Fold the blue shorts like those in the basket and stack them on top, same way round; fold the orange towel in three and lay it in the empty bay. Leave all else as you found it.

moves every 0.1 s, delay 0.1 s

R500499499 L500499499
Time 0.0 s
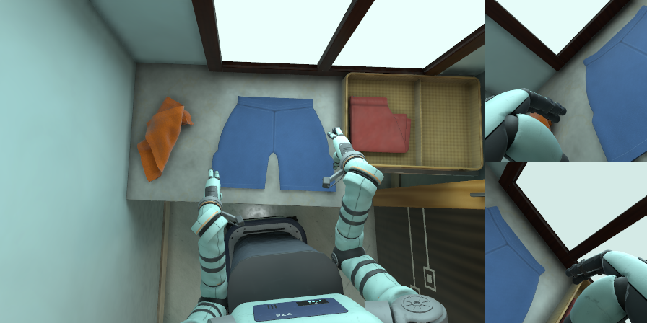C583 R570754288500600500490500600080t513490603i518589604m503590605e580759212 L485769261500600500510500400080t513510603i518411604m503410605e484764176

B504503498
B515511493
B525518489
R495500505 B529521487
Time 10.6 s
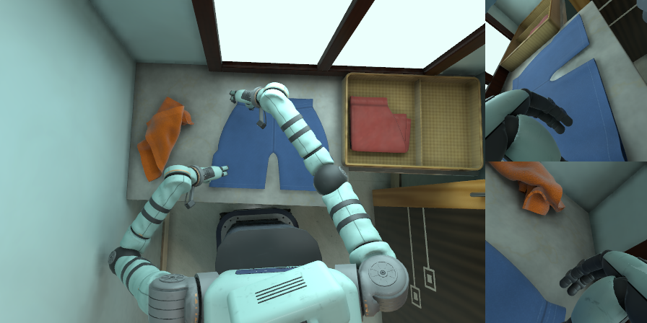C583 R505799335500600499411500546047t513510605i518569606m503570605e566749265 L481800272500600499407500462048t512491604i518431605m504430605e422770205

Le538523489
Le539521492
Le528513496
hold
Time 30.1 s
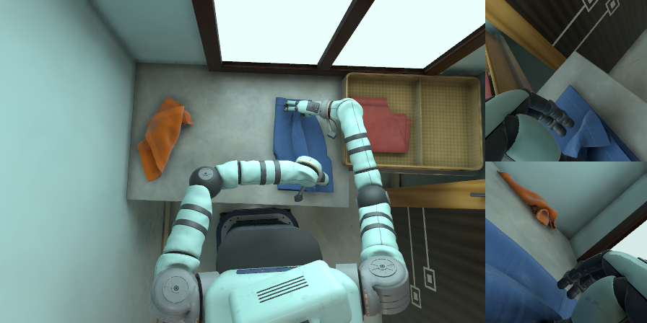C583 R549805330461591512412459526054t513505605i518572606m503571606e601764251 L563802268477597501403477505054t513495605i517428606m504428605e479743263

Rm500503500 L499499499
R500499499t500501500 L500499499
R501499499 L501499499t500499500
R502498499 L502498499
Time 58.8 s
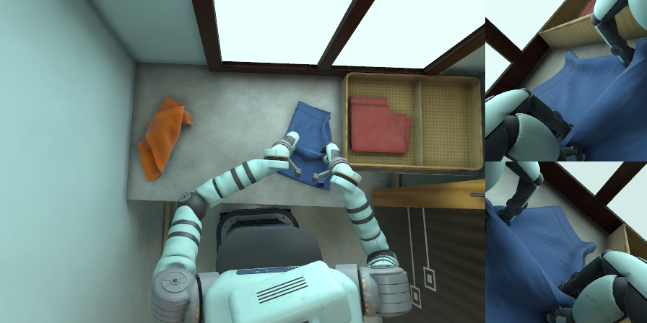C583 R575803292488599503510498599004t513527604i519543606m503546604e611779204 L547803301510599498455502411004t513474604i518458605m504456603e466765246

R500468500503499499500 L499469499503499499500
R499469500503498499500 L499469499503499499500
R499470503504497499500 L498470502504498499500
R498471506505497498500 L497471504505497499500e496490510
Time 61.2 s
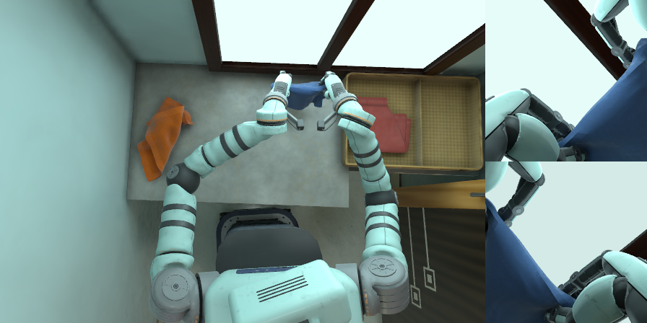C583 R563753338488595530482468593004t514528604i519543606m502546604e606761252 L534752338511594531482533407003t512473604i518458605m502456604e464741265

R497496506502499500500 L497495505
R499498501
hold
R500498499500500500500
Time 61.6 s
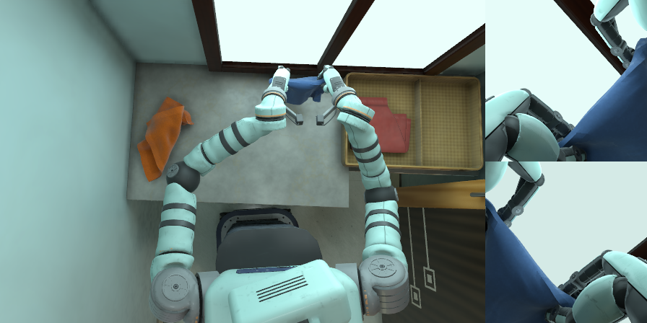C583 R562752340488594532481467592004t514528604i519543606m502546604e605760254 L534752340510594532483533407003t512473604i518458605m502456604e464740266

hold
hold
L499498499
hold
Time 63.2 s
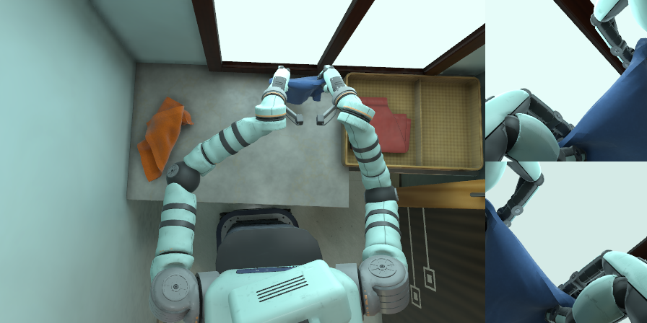C583 R562752340488594531481467592004t514528604i519543606m502546604e605760254 L534752340510594532483533407003t512473604i518458605m502456604e464740266

hold
hold
hold
B500495494
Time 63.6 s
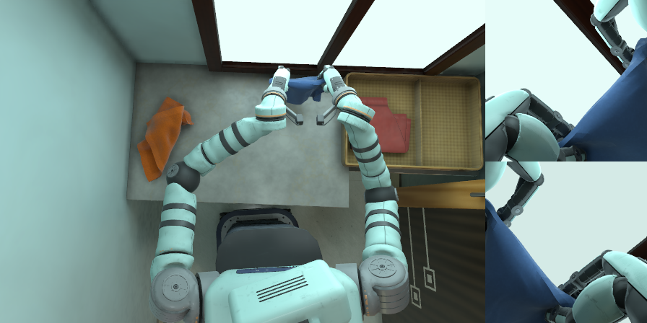C583 R562752340488594531481467592004t514528604i519543606m502546604e605760254 L534752340510594532483533407003t512473604i518458605m502456604e464740266

B499483480
B497470462
B495459448
B494452439
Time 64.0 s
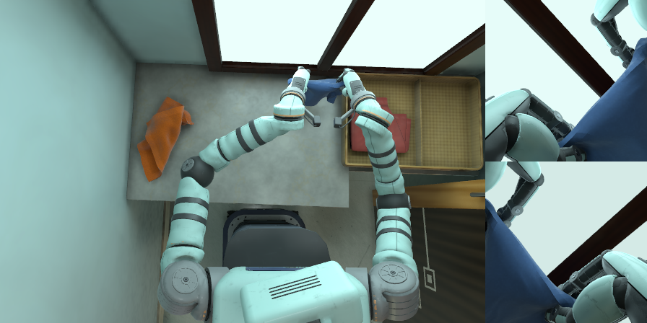C583 R589752335492594532490467594004t514528604i519543606m502546604e624760244 L560752338514594531473533410003t512473604i518458605m502456604e485740271

B494450438
B494455443
B495464455
B497477471
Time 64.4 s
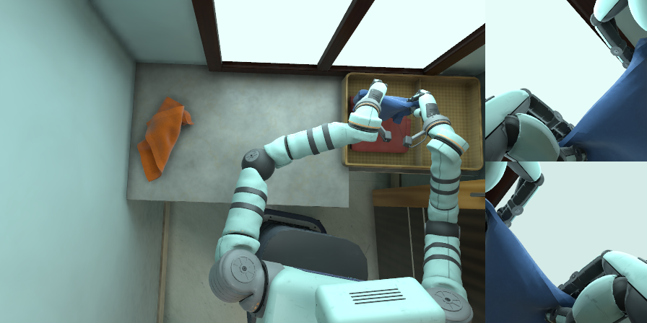C583 R635752319496594533507467594004t514528604i519543606m502547604e652760225 L608752327518594528458533415003t513473604i518458605m502456604e519740275

B499491488
hold
hold
hold
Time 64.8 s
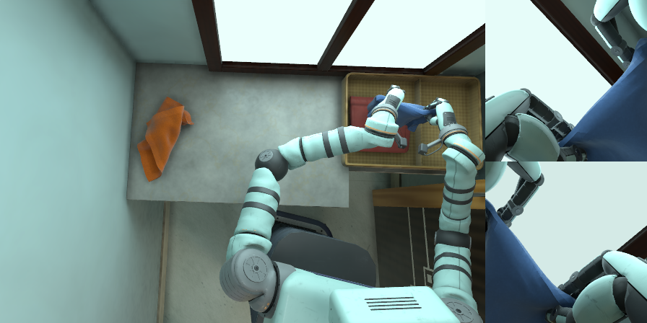C583 R638752317498594533508467594004t514528604i519543606m502547604e655760222 L610752326520594527457533416003t513473604i518458606m502456604e523740275

hold
hold
hold
R498498499
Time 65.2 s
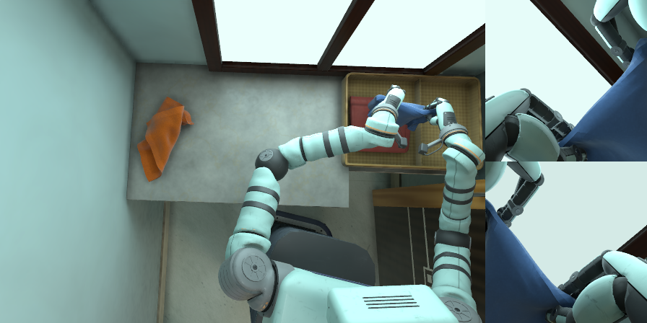C583 R639752317497594533509467594004t514528604i519543606m502547604e655760222 L612752325519594528457533416003t513473604i518458606m502456604e523740275

hold
hold
hold
hold
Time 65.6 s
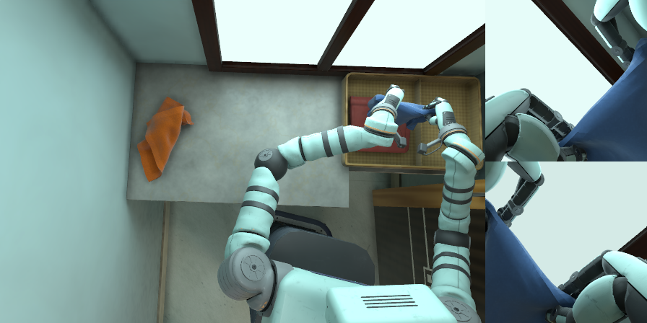C583 R639752317498594533508467594004t514528604i519543606m502547604e655760222 L611752325519594528457533416003t513473604i518458606m502456604e523740275

hold
hold
hold
hold
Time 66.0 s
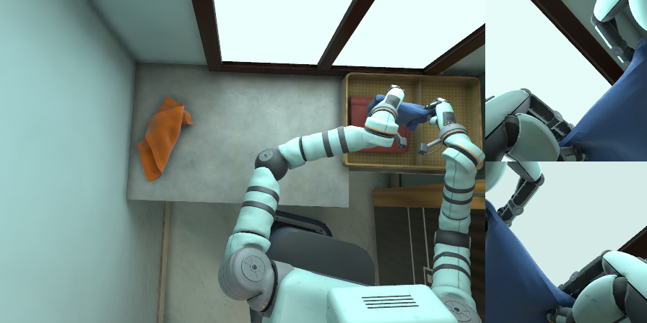C583 R639752317498594533508467594004t514528604i519543606m502547604e655760222 L611752325519594528457533416003t513473604i518458606m502456604e523740275

hold
hold
hold
hold
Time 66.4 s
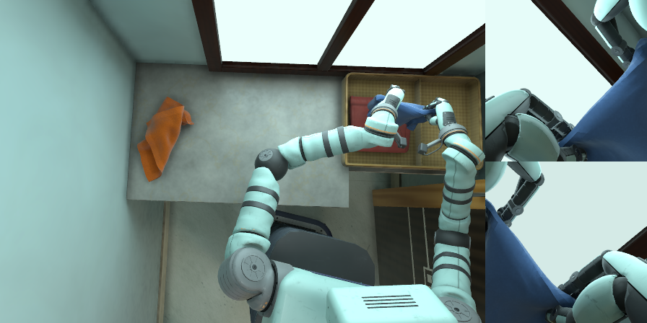C583 R639752317498594533508467594004t514528604i519543606m502547604e655760222 L611752325519594528457533416003t513473604i518458606m502456604e523740275

hold
hold
Re486506503
Re473511505
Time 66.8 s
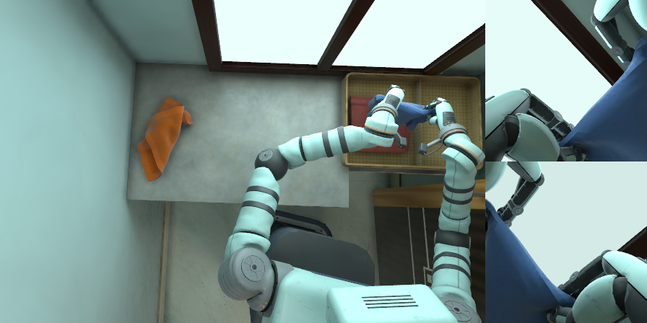C583 R639752317498594533508467594004t514528604i519543606m502547604e653761222 L611752325519594528457533416003t513473604i518458606m502456604e523740275

Ri495474485e472511506
hold
L499498499
Rm502491496
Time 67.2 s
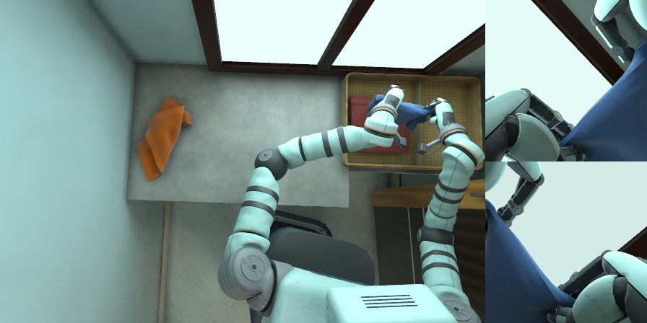C583 R639752317498594533508467594004t514528604i519543606m503547604e645764224 L611752325519594528457533416003t513473604i518458606m502456604e523740275

hold
Rt504534483
hold
R499498502501499499500 L498498501501499500500
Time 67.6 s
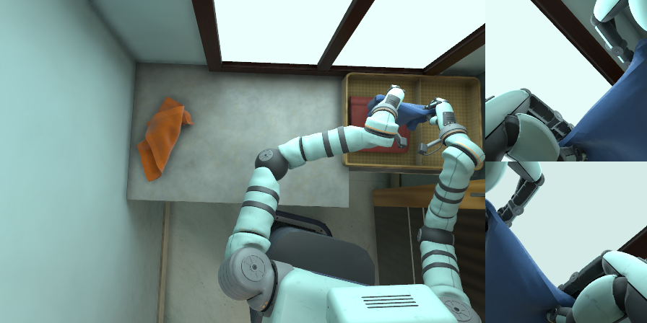C583 R639752317498594534508467594004t514528604i519543606m505546604e645764224 L611752325519594528457534416003t513473604i518458606m502456604e523740275

R499498507502498499500t504534482m499490495 L498499505502498499500
R498499513504497499500 L497500509504497499500
R498500518506495499500 L496500513506496499500
R498501521507494499500 L496501516507495498500
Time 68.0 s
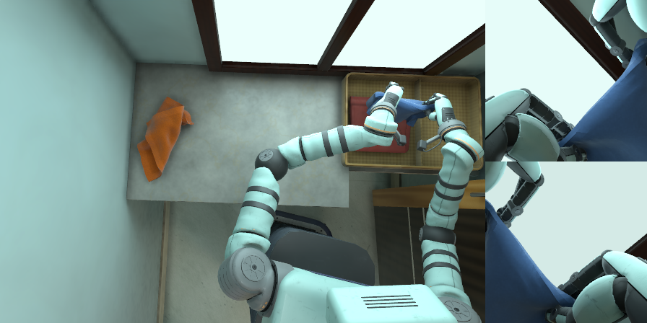C583 R638753324497592539502461592004t514528604i519543606m503546604e647763225 L610752331519592535462540417003t513473604i518458606m502456604e523740275

R497501522507494498500 L497502516507494498500
R497503522508493498500 L497504515508493498500
R497504522509492498500 L497505514509493498500
R498506521509493499500 L497507513509493499500
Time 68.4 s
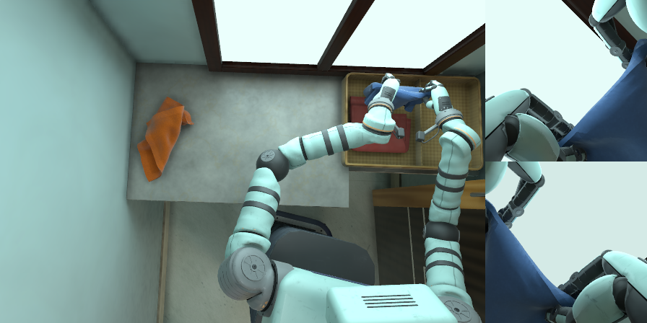C583 R638754333495588548493452587004t514528604i519543606m503546604e648760227 L610754337518587546470549418003t513473604i518458606m502456604e525741274

R498508520509494499500 L497509512508494499500
R498512516509494499500 L497512510508494499500
R498516512509494499500 L498516507508494499500
R499519505507496500500 L498519502507496499500
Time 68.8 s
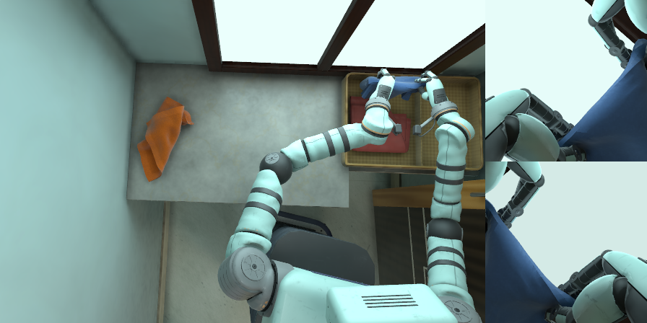C583 R637760342492581558484442580004t514528604i519543606m503546604e649759228 L609760343514581557478559422003t512473604i518458606m502456604e528743272

R500521498506498500500 L498521497506498500500e502506495
R499522494504499500500 L499522493504499500500
R498521492503500500500 L498522492503500500500
R498520489e496511489 L498521489502500500500
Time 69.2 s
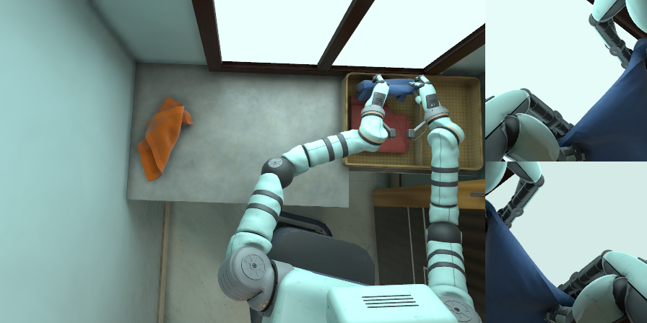C583 R637770340490577563483437576004t514528604i519543606m503546604e649763223 L609771341513577563480564426003t512473604i518458606m502456604e528747269

R498518486501500500500e497511487 L498518486
R498514486 L498514486
R498509487 L499509488
R499505491 L499505492
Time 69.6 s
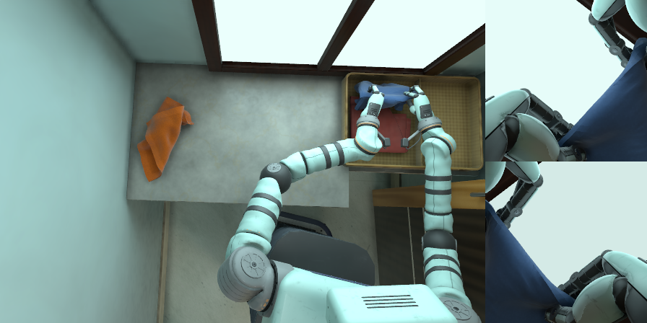C583 R637778335490577563484436575004t514528604i519543606m503546604e649767217 L608778336513576563480565426003t512473604i518458606m502456604e527752266

hold
hold
hold
hold
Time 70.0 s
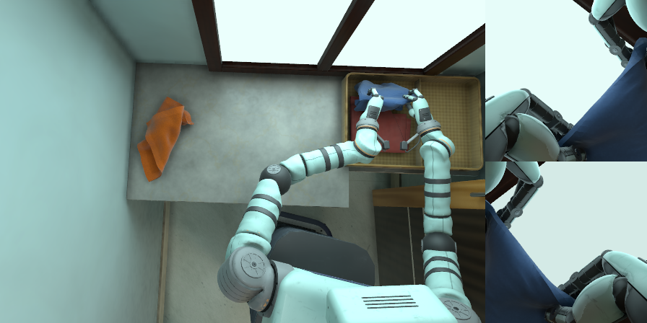C583 R637778334490577563484436575004t514528604i519543606m503546604e649768217 L608778335513576563480564426003t512473604i518458606m502456604e527752265

R498498496 L499498496
R498498492 L498498492
R498498488 L498498488
R498499486 L498499486
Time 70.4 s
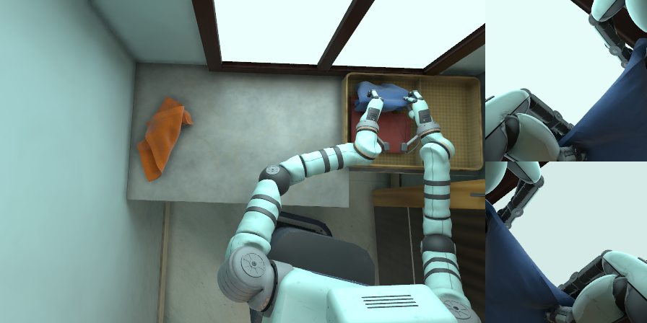C583 R637778331490577563484436575004t514528604i519543606m503546604e649769214 L608778331513576563480564426003t512473604i518458606m502456604e526754264

R498500485499500500500 L498500485
R498500484 L498500485
R498500485 L498501485499500500500
R498501485499499499500 L498502485e496504497
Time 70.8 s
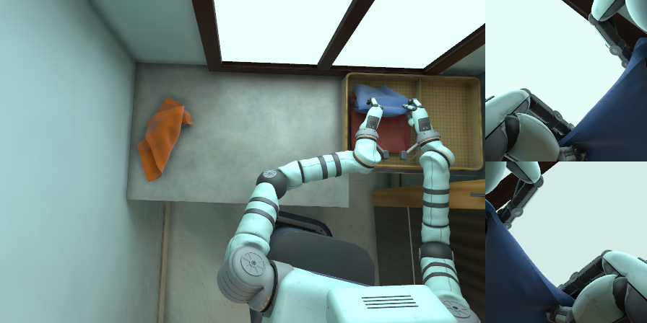C583 R636779324490578562484437576004t514528604i519543606m503546604e648772208 L608779325513577562480564426003t512473604i518458606m502456604e525758261

R498502485 L498502485499500500500
R498503485498500500500 L498502485498500500500
R498503485497500500500 L498503485497500500500
R498503486498500500500 L498504486
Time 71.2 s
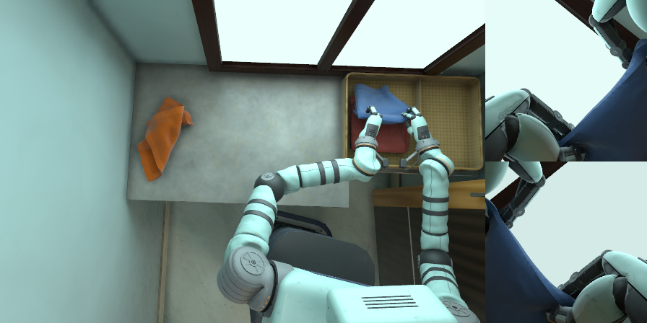C583 R636781318491580560483440578004t514528604i519543606m503546604e649774203 L607781319513579560480561424003t512473604i518458606m502456604e523761259

R498505487498500500500 L499504487498500500500
R498505487497500500500 L498506487497500500500
R499506487497500500500 L498506487497500500500
R499506487497500501500 L498506487497500500500
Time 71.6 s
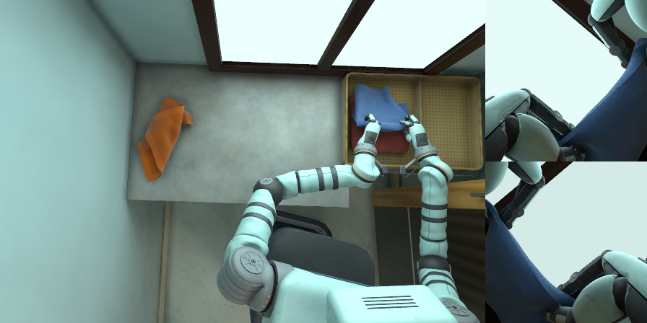C583 R636785312491582556484443580004t514528604i519543606m503546604e648776198 L607785313513581557480558421003t512473604i518458606m502456604e523763256

R498507488497499500500 L499507488497500500500
R499508489496499500500 L499508488496500500500
R499509489496500500500 L498509489496500500500
R498508490496500500500 L498509491496500500500e499502498
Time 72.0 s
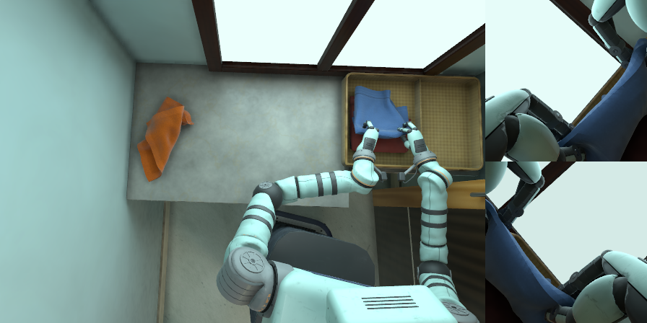C583 R636789308490585552483447583004t514528604i519543606m503546604e649777194 L607789309513584553479554418003t512473604i518458606m502456604e522766253

R498507493497500500500 L499507493497500500500
R499505495498500500500 L499505495498500500500
R499502497e496501500
L499500498
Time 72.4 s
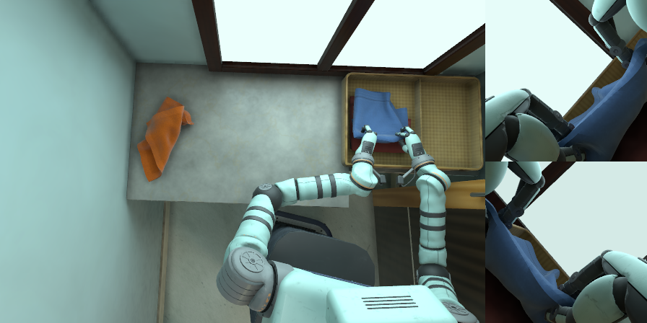C583 R635792306490586549483450585004t514528604i519543606m503546604e648777193 L607792307512586550479551417003t512473604i518458606m502456604e522767252

hold
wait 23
Ri495473485
hold
Rt503535482
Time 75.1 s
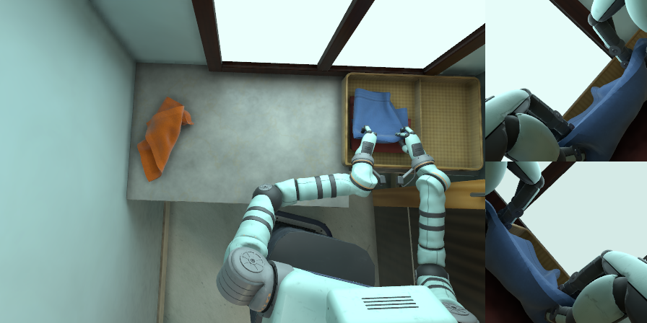C583 R635792306490586549483450585004t514527604i518542606m503546604e647777193 L607792307512586550479551417003t512473604i518458606m502456604e522767252

R499499498499500500500 L498499498499500500500i495526485
R498500496 L498499496
R498501494498500500500 L497501494498500500500
R497502493497500500500 L497502493497500500500
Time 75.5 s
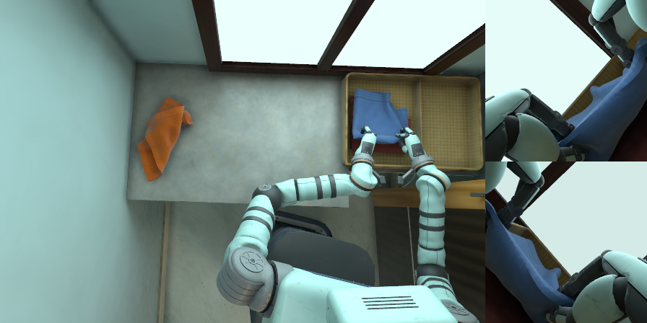C583 R635792305490587548484451585004t514527605i518542606m503546604e647778192 L607792306512587548479550416003t512473604i519458605m502456604e522767251

R497503492496500500500 L497503493496500500500t505465482
R497504493496500500500 L497504493496500500500
R498504494496500500500 L498504493496500500500
R498504494495500500500 L498504494496500500500
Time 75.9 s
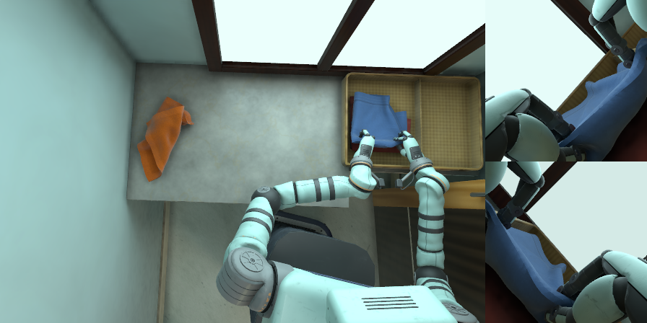C583 R634795302490590543484456588004t514527605i518542605m503546604e647778191 L606795303512589543479545413003t512473604i519458605m502456604e521769250

R498505494495500500500 L498505495495500500500
R498506495496500500500 L498506495495500500500
R499505496496500500500 L499505496496500500500
R499503497497500500500 L499504497497500500500
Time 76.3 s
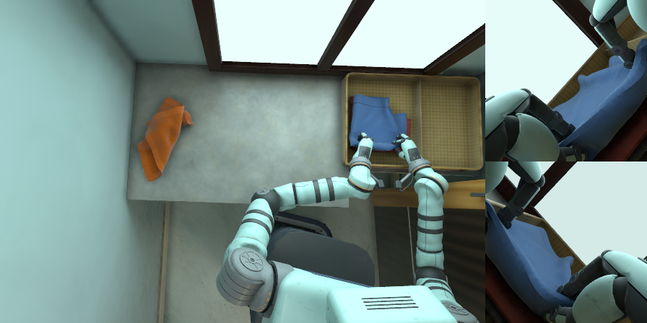C583 R634798299490593536484462591004t514527605i518542605m503545604e647778191 L605797300512592537479539410003t512473604i519458605m502456604e521769248

hold
hold
hold
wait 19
R499500500499499500500 Lt505465483
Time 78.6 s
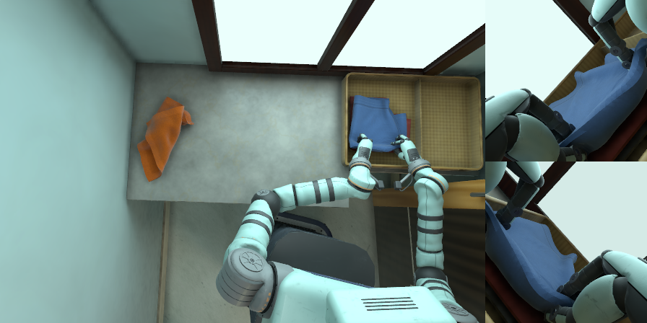C583 R634798299490593535484463592003t514527605i518542606m503545604e647778191 L606798300512593535479537410003t512474604i519458605m502457604e522770248

R499498500498499500500t502530486i497479489m500495497 L499498501499500500500t504470486i496520489m501504497
R500497500497500500500t500510497i499499499m500508501 L499496501498500500500t501489497i499498500m501491501
R500496500497500500500t499487500i500522501m500517501 L499496501497500501500t500512501i500477502m500481502
R499495500496500500500t499480500i500526499m500520501 L499496500496500501500t500520501i500474500m501479502
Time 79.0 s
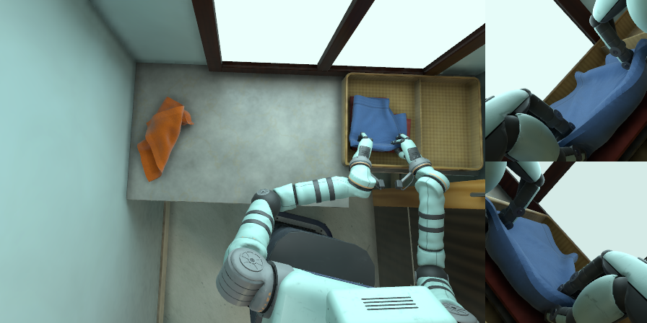C583 R634798299489594532484467593011t514527604i518549607m503553605e648777192 L605797300512594533479534409011t513473604i518451607m503447605e522769248

R499496499494500500500t499477500i499524498m500517501 L499496500494500500500t500523500i499476498m501483501
R499496499493500500500t499488499i499513498m500511500 L499497499493500500500t500512499i499488498m501489500e502497504
R499497499493500500500t500496500i500504500 L499497499493500500500t500503499i499496499
R499497499494500500500t500501500 L499497499494500500500m500498500
